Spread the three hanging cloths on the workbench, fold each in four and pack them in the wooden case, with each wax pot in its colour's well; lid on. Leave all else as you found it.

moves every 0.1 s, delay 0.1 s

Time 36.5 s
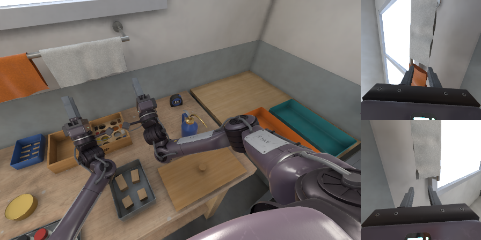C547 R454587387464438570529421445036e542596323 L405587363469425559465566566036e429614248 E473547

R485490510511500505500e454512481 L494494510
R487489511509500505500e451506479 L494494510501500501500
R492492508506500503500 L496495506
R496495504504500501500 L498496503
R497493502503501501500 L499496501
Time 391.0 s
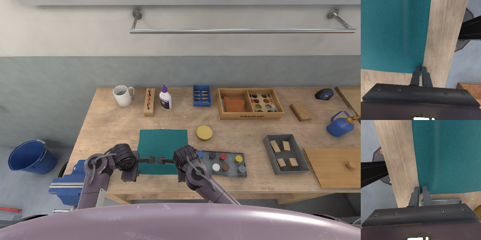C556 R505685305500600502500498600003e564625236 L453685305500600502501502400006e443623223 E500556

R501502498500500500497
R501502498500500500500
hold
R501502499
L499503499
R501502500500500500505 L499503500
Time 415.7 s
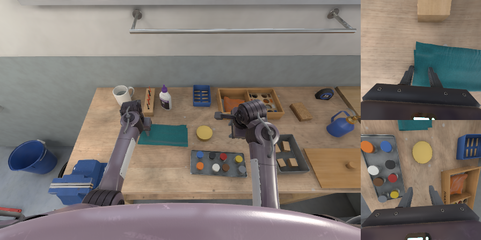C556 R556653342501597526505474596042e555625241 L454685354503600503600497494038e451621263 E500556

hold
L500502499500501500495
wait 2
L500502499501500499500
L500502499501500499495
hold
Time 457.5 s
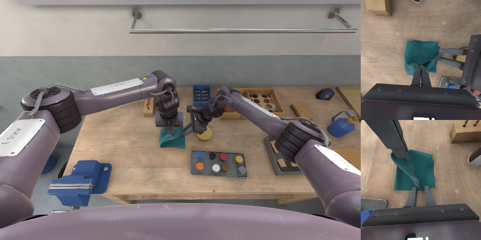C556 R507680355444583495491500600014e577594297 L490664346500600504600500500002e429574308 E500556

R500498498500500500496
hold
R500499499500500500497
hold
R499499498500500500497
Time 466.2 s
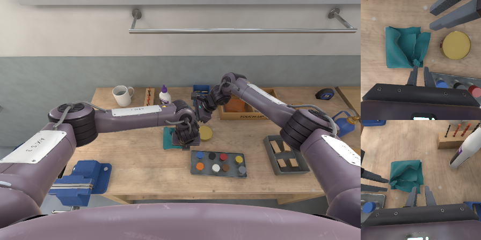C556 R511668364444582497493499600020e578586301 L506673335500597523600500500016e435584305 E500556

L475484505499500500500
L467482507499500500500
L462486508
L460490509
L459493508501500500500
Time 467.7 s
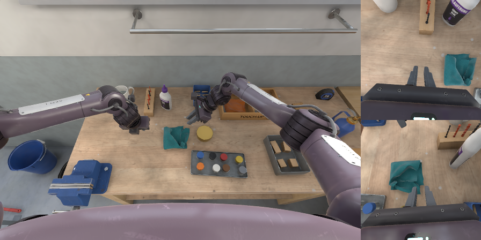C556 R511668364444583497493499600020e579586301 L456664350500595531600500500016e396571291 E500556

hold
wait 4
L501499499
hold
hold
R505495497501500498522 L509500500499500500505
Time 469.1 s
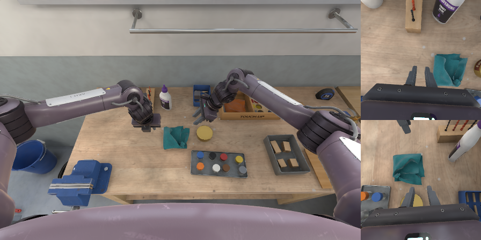C556 R523661360458591503494494600042e590584297 L473666352500598521600500500021e410574300 E500556

R528486487504502490500 L536507504493500500500
R529486487505503489500 L536507504494500500500
R531488485505504488500 L535507504495500500500
R532489484505504488500 L534508504494500500500
R533492482505504488500 L532511504494500500500
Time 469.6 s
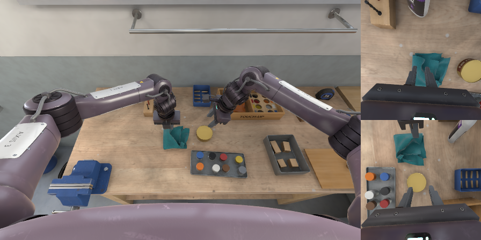C556 R538655353476596513498486599042e604579290 L491671355500600510600500500021e434578307 E500556

R532495482506504488500 L529514503495500500500
R526498485505503490500 L520515501497500500500
R518499488503501492500 L510513500498500499500
R509499493 L502508500
hold
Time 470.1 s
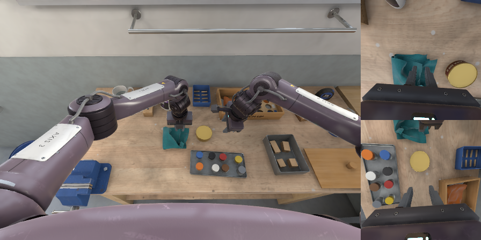C556 R550653347493598521499479598042e610577285 L500678357500600503600500500021e450580307 E500556

hold
hold
hold
R500499499501501500500
R499499499
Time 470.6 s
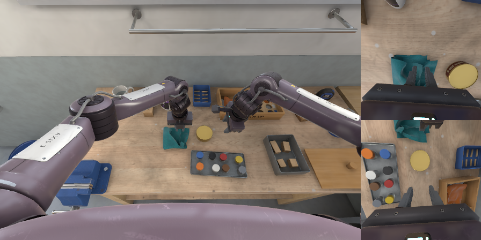C556 R551653347493597521500479598042e611577284 L500678357500600504600500500021e450580307 E500556

L498499498
hold
hold
hold
L498502498
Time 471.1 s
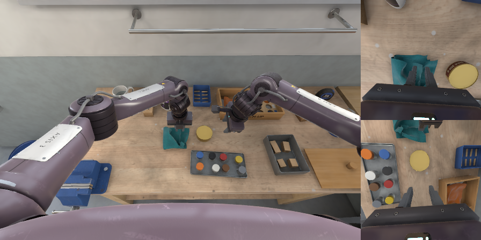C556 R551653347493597521500479598042e611577284 L500678357500600504600500500021e450580307 E500556

L497505498
L497506498
L498506498500500500500
L499506498
L499504498
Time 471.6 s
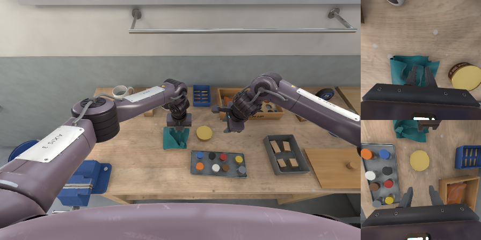C556 R551653347493597521500479598042e611577284 L500681357500600503600500500021e451582306 E500556

hold
L498500498
hold
hold
hold
hold
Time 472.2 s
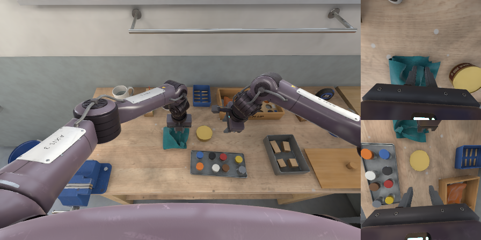C556 R551653347493597521500479598042e611577284 L500682357500600503600500500021e452582306 E500556

L499498498500500500495
hold
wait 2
L499499498500500500495
hold
L499499498500500500497
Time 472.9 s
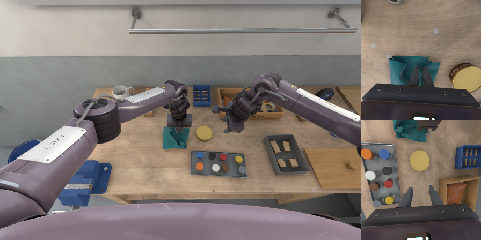C556 R551653347493597521500479598042e611577284 L500682357500600503600500500011e452582306 E500556

hold
L498499498500500500497
hold
hold
hold
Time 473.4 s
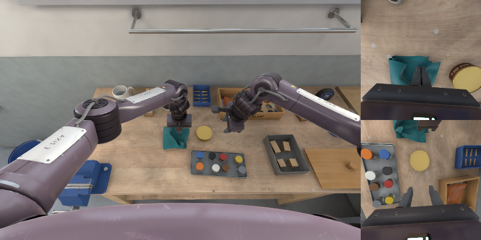C556 R551653347493597521500479598042e611577284 L500682357500600503600500500002e452582306 E500556

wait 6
L499498499
L500496499
L503494499
L505494499
L506496499
L506497499501500500500
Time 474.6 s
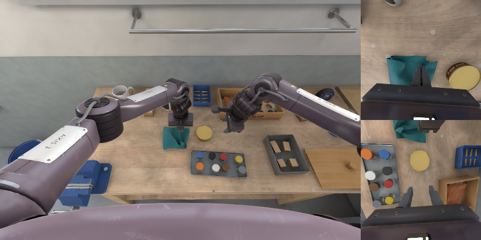C556 R551653347493597521500479598042e611577284 L502680357500600503600500500002e454581306 E500556

L507498499
L507499499
L506501499
L505502499
L503503499
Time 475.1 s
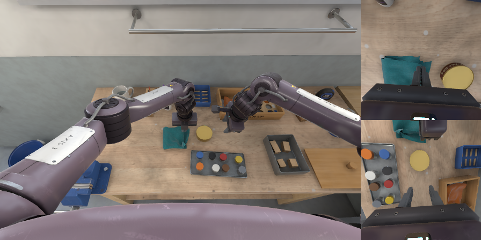C556 R551653347493597521500479598042e611577284 L506681358500600504600500500002e460581305 E500556

L502502498
hold
hold
hold
L498499498
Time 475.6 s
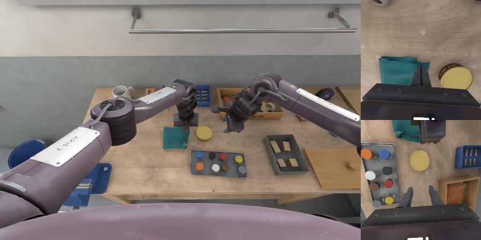C556 R550653347493597521500479598042e611577284 L507682358500600504600500500002e462581305 E500556

L498499498500500499514
L499498497
hold
hold
L501498497
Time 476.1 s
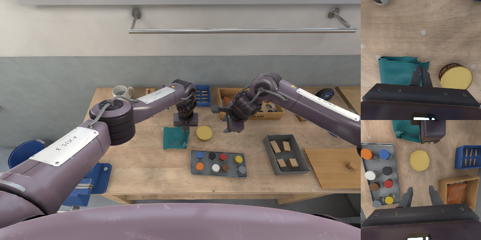C556 R550653347493597521500479598042e611577284 L507682358500600504600500500016e461581305 E500556

L504499497
L506500496
L506501496
L506501495
L503500493
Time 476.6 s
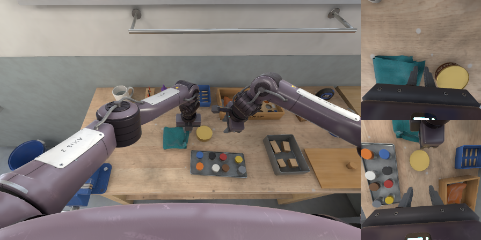C556 R550653347493597521500479598042e611577284 L511682357500600504600500500016e466582303 E500556

L501499490
L499499487
L498499485e490500503
L497499485
L496499485
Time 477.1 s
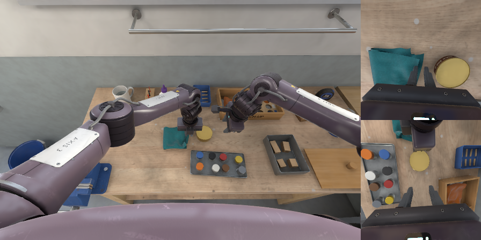C556 R550654347493597521500479598042e611577284 L512683351500600504600500500016e459582305 E500556

L496499484
L496498485
L497498485
L498498485
L498498486
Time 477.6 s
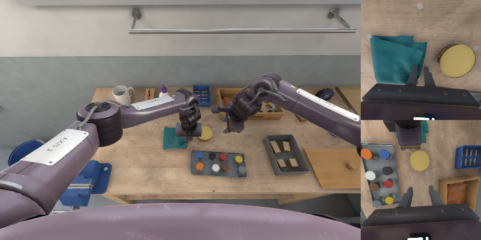C556 R550654347493597521500479598042e611577284 L510682343500600504600500500016e451584305 E500556

L499499487
L499500487
L500500487
L500500489
L500500490
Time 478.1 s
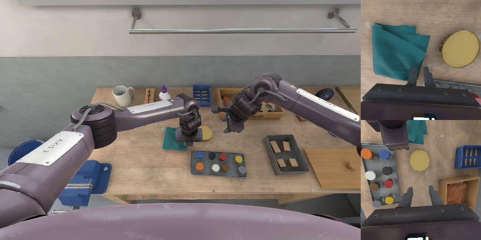C556 R551654347493597521500479598042e611577284 L511683337500600504600500500016e448586304 E500556

L499497492
L498492495
L497485499
L497481500
L497487499
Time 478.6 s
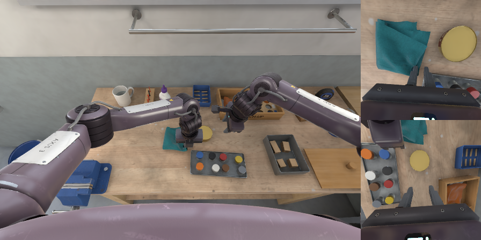C556 R551654347493597521500479598042e611577284 L510677336500600504600500500016e445585305 E500556

hold
L499499499
hold
hold
hold
hold
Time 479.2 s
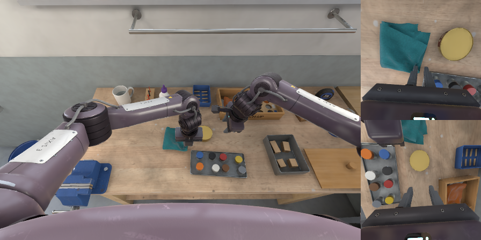C556 R551654347493597521500479598042e611577284 L510676336500600504600500500016e445584305 E500556

L500500499
hold
L499499499
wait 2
L491493500501500500500
L482487502503500500500e483492504
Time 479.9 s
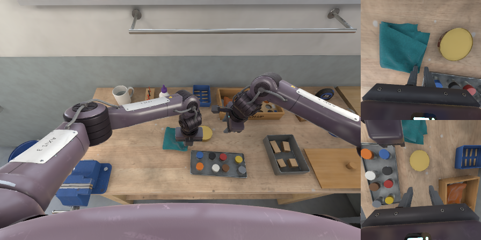C556 R550654347493597521500479598042e611577284 L509675336500600504600500500016e443584306 E500556

L472482504505500500500
L464480504507501500500
L459483506507500500500
L457488507506500500500
L456491509506500500500
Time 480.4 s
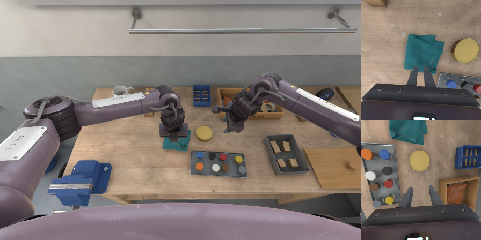C556 R551654347493597521500479598042e611577284 L490667340500599516600500500016e422579304 E500556

L457493511505500500500e464489490
L457494511505500500500
L457494511506500500500
L457493511507500500500
L458493512507500500500
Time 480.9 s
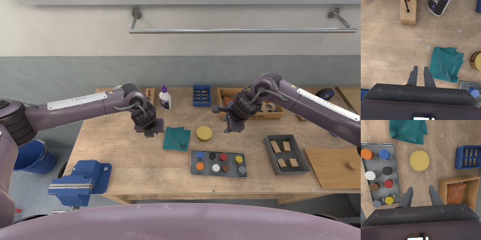C556 R551653347493597521500479598042e611577284 L466663346500596527600500500016e402574295 E500556

L466494510506500500500
L476495507505500500500
L488497503
hold
hold
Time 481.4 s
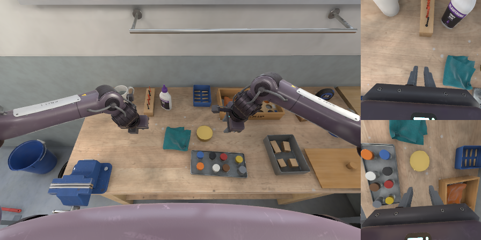C556 R551653347493597521500479598042e611577285 L455661350500594534600500500016e394571289 E500556

L501500499
hold
hold
L501500499
L501500499e503498504
hold
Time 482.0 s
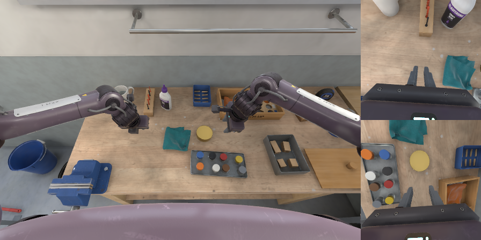C556 R551653347493597521500479598042e611577285 L456661350500594533600500500016e394571290 E500556

hold
hold
R492502496499500499500
R484506494497501498500
R474510493496501498500e478500522
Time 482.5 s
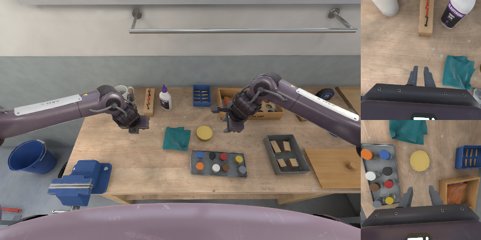C556 R548654347494598520500480598042e608578287 L456661350500594534600500500016e394571290 E500556

R467513492496502497500e473496527
R465515491496502497500e468494529
R466516490495502497500e465494528
R466515491495502498500e464495525
R466515491495501498500e464499520
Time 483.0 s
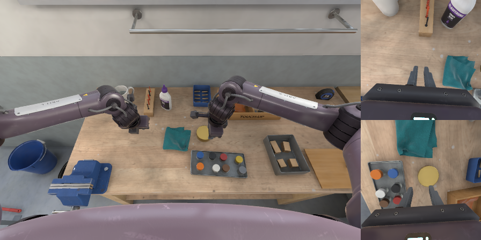C556 R531663342500599511503489599042e592575301 L456662350500594533600500500016e395571290 E500556

R466514491496501499500e463505515
R466515492496501500500
R468519492495501500500
R472521493496501501500
R481521495497500501500
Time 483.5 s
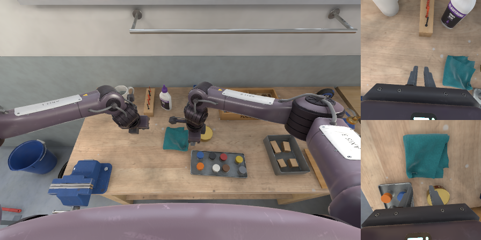C556 R512672338501600502505498600042e573581306 L456662350500594534600500500016e395571290 E500556

R490517498498500500500
R497509498
hold
hold
hold
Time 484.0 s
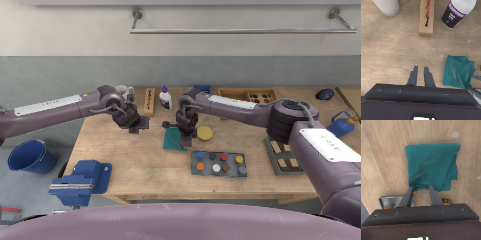C556 R508679338501600500505500600042e569583306 L456662350500594533600500500016e395571290 E500556

hold
hold
R501500500
R502500500
hold
hold
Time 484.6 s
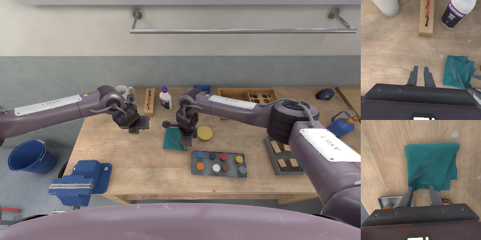C556 R509679338501600500505500600042e569583306 L456662350500594533600500500016e395571290 E500556

hold
R499503499500500501500
R497507499
R497509499500500501500
R499510499
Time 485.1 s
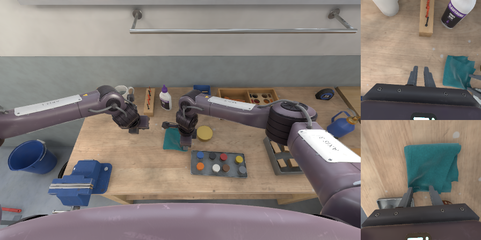C556 R507682338500600500505500600042e568584305 L456662350500594533600500500016e395571290 E500556

R501509499
R501507499
R501504499
R501502498
hold
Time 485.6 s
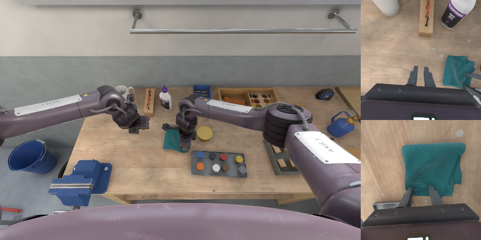C556 R507685339500600500505500600042e567585305 L456662350500594534600500500016e395571290 E500556

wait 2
R501502500500500500540
R501502502500500500540
R501502506500500500540
R502502509500500500540
R503501509499500500527
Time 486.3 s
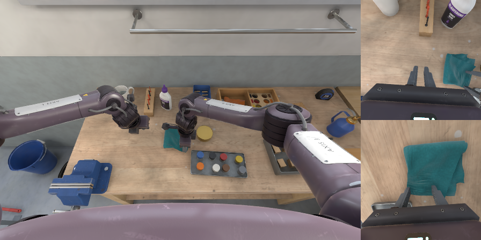C556 R507685341500600501505499600070e565585306 L456662350500594534600500500016e395571290 E500556

R503501508
R502502506
R502502503
hold
hold
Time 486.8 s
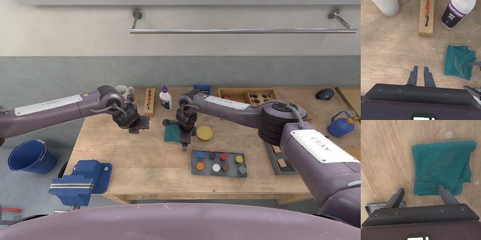C556 R507685344500600500505500600089e563584306 L456662350500594534600500500016e395571290 E500556

R502502499
hold
R502501499
R502497498
R502492498
R500486499
R498481500
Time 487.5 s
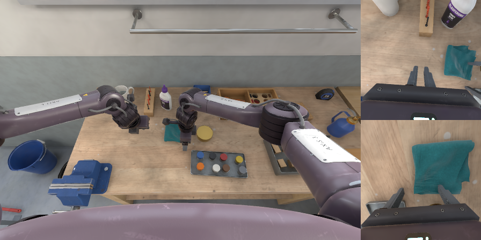C556 R507681344500600500505500600090e564583306 L456662350500594533600500500016e395571290 E500556

R495480500
R492481502
R487485503
R486490504
R487494503
